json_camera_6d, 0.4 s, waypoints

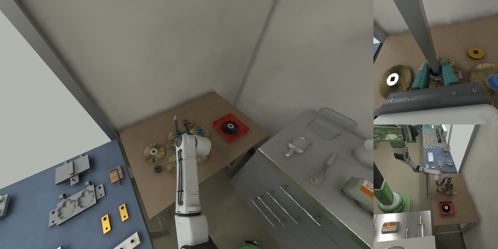R -55 55 705, -48 -14 86, 81 -45 38, 33. Base. Head -31 50. Camera 649, 0 -64 -77
{"arm": {"position": [-0.055, 0.055, 0.705], "rotation": [-0.335, -0.882, -0.332, 0.810, -0.449, 0.377], "gripper": 0.033}, "base": [0.000, 0.000, 0.000], "head": [-0.541, 0.872]}

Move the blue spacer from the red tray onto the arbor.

{"arm": {"position": [-0.055, 0.055, 0.705], "rotation": [-0.336, -0.882, -0.331, 0.810, -0.450, 0.377], "gripper": 0.050}, "base": [0.000, 0.000, 0.000], "head": [-0.542, 0.872]}
